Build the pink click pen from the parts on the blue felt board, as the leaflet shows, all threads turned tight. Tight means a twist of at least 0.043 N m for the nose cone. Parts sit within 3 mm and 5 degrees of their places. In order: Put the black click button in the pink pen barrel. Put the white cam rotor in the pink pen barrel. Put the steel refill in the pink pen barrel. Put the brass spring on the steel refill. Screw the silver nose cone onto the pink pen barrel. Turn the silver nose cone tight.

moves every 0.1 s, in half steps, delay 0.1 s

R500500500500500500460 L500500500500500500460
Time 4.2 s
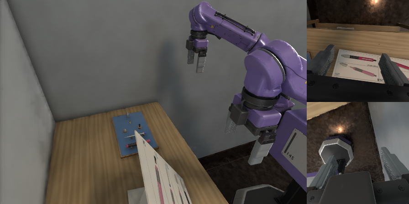C534 R546580448500600500480500598094e615563419 L555586335500600500520500402094e626572316

R501500484500500500460 L504512506500500500460
R502500462500500500463 L511532515500500500460
R502500428 L521562527500500500482
R504498398 L528586537e564460495
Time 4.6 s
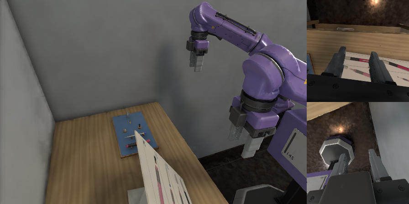C534 R546581442500600500480500598040e616563416 L556592338500600500520500402040e631568316

R503498380 L532602542e555466487
R503500376 L535608546e541476478
R502500390 L530596542e529486484
R503500414e515500487 L526574535e515492487
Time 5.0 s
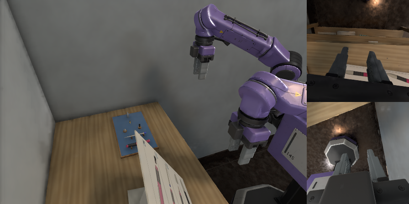C534 R546580423500600501480499598040e619564409 L562608345500600500520500402040e638564314

R503500446e512496501 L515546523e508496492
R503500474 Le502498492
L502506504
hold
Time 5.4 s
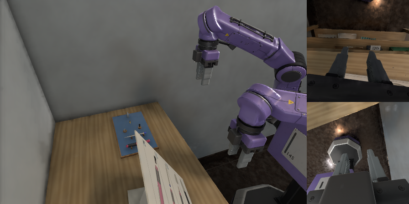C534 R546581414500600500480500598040e621563407 L564616349500600500520500402040e640563312

hold
hold
R500496500 L500496500
R500486500e498488502 L500486500e502488500
R500474500e498474502 L500474500e502474500
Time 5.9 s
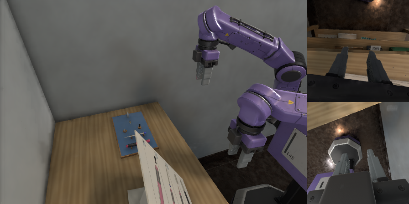C534 R546580414500600500480500598040e621563408 L564616349500600500520500402040e640562312

R500460500e500460500 L502460500e502458500
R500448500e498452504 L502448500e500452500
R500436500e495448512 L500436500e500450500
R500440500e496448508 L500440500e500450500
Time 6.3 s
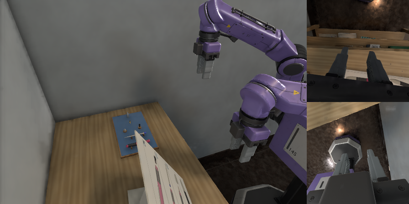C534 R546571414500600500480500598040e621555409 L564607348500600500520500402040e640554312

R500446500e498450504 L500446500e500450500
R500452500e500450500 L500452500e500450500
R500450500e500450500 L500450500e500450500
R500450500e500450500 L500450500e500450500
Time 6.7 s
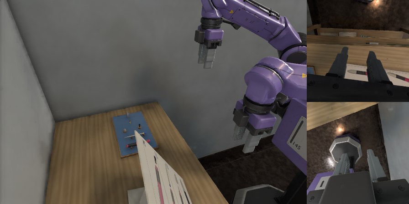C534 R546561414500600500480500598040e620546409 L564597348500600500520500402040e640545312

R500448500e500450500 L500450500e500450500
R500450500e500450500 L500450500e500450500
R500452500e500450498 L500452500e500450500
R500452500e500450498 L500450500e500450500
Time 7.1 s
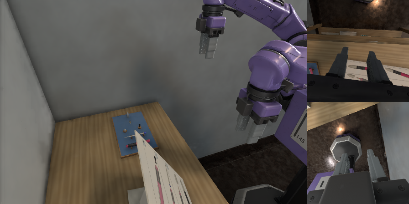C534 R546553414500600500480500598040e620539409 L564589349500600500520500402040e640538312

R500450500e500450498 L500450500e500450500
R500450500e500450498 L500450500e500450500
R500450500e502450500 L500452500e500450500
R500456500e504450496 L500456500e500450500
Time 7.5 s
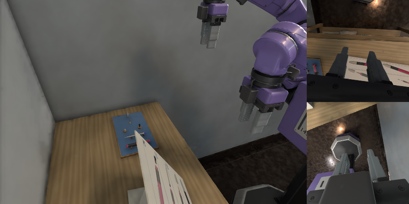C534 R546544414500600500480500598040e620530409 L564580349500600500520500402040e640529312

R502466500e505454490 L500466500e502452500
R502480500e505470490 L500480500e502468500
hold
hold
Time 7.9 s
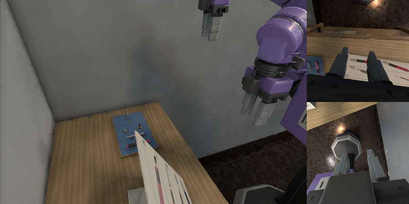C534 R546539414500600500480500598040e621522408 L564574349500600500520500402040e640521312

hold
hold
R500498500 L502498500
hold
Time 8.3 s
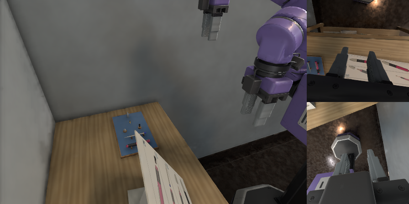C534 R546539414500600500480500598040e621521408 L564574349500600500520500402040e640521312

B504500499
B514500496
B528500493
B541500489
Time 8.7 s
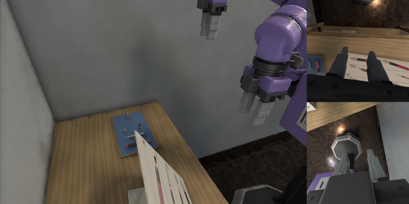C534 R542538414499600500481500598040e616521407 L560574349499600500519500402040e634521311

B551499486
B558499484
B561499485
B560499485
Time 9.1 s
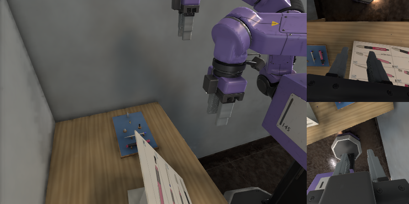C534 R522539415500600500484500599040e600521406 L537574349500600500516500401040e615521310

B556499486
B548499488
B537500491
B524500495
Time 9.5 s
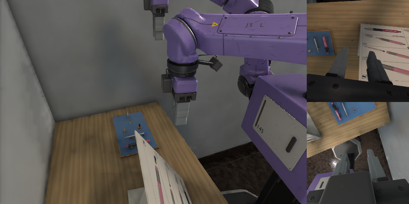C534 R499539417500600500489500599040e575521405 L512575351501600500511500401040e585521308

hold
hold
hold
hold
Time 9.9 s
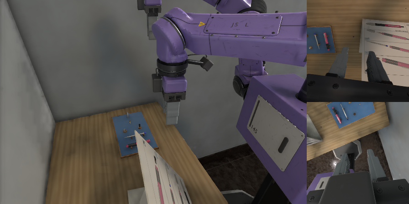C534 R499538418500600500489500599040e572521405 L511574351500600500511500401040e582521308

hold
hold
hold
hold
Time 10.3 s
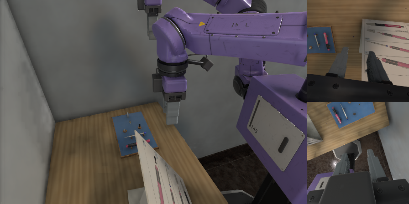C534 R498539417500600500489500599040e572521405 L510575351500600500511500401040e582521308

hold
hold
hold
L495508507500516498497
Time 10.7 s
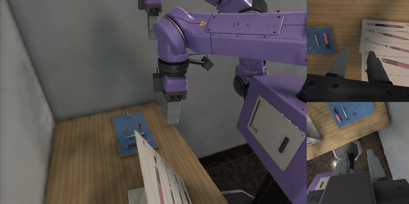C534 R498539418500600500489500599040e572521405 L510574351500600500511500401040e582521308

L490518514499534496500
L483532523499554492500
L478540528499568490500
L474544530498576488500
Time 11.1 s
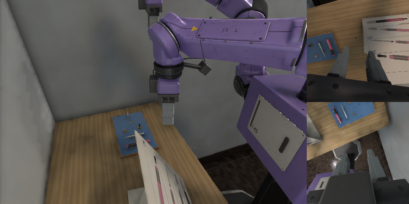C534 R499538418500600500489500599040e572521405 L508579354504600499482500402037e575524308

L474546530496580488500
L474546530494582489500
L474546530492582489500
L472546530493582491500
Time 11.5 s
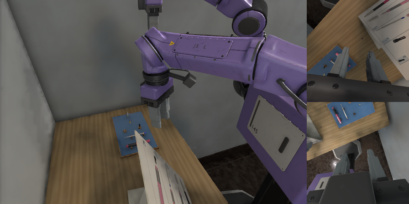C534 R498539417500600500489500599040e572521404 L504586359509599493441500419037e567531311

L472546530493582493500
L470546529491582495500
L470546529489582496500e461560534
L468546531488582498500e462564528
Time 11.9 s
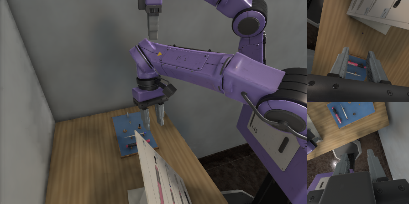C534 R498539418500600500489500599040e572521404 L498595364508598483409500459037e559541318

L466546531488582498500e465566521
L466544529488582500500e468560519
L466544531488582502500e474556516
L464544532489582506500e482544513
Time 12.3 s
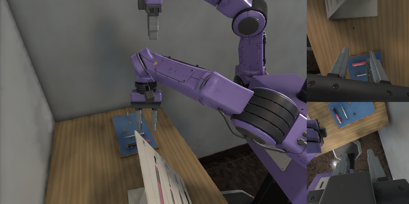C534 R498539418500600500489500599040e572521404 L492604371497596473401501516037e551555324

L465544534489582506500e487536510
L463544534489582508500
L463544534491582509500
L465542534492582511500
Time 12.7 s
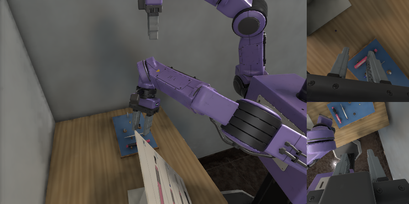C534 R498539418500600500489500599040e572521404 L485612377479594473422501563037e548561326

L469540533494582511500
L471540533496576511500e483520470
L474542530498566510500e481524470
L479546523499544508500e485526482
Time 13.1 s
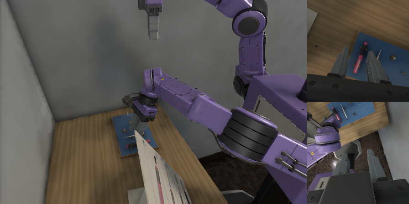C534 R499539418500600500489500599040e572522405 L480620382463591483459501591037e546565321

L488548516e489526494
L493534507500506502500
hold
L500504500
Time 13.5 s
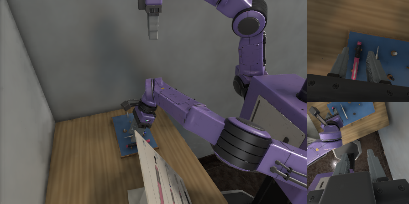C534 R498539418500600500489500599040e572521405 L478626384460591486468500595037e544568321

hold
hold
L496520503500500500493
L494540503500498500500
